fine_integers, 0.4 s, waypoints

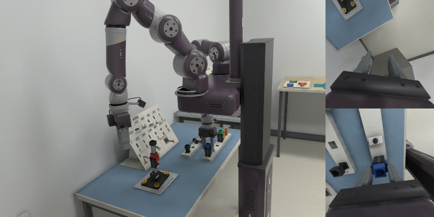R 172 -245 76, -1 0 -100, -100 0 1, 41. L 235 413 373, 0 -1 -100, -78 62 -1, 48. Base. Camera -364 1106 762, 50 -82 -29, -86 -50 -8
17195,-24468,7583,22170,-22170,-85,4143,23530,41287,37252,13680,-28229,127,4839,0,0,0

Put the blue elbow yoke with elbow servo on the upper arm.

17289,-24457,8832,22165,-22183,-66,2029,23525,41286,37249,13682,-28233,131,4839,-1,1,0
